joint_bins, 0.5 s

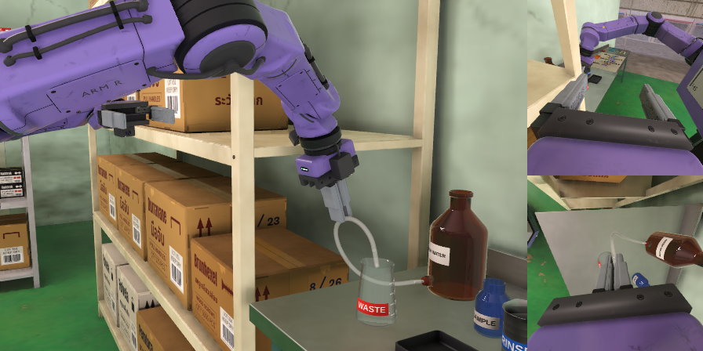R joints 114 20 57 75 86 68 -66, 656 -102 175, 35 6 -94, 93 12 35, 6. L joints 136 105 48 135 -8 -51 118, 390 172 335, 25 -97 -7, -97 -25 -6, 94. Torso joints 754. Camera 146 -796 373, 45 88 -15, 89 -46 0

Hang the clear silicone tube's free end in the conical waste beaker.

115 137 124 136 124 111 107 11 128 128 128 128 128 128 128 255 128
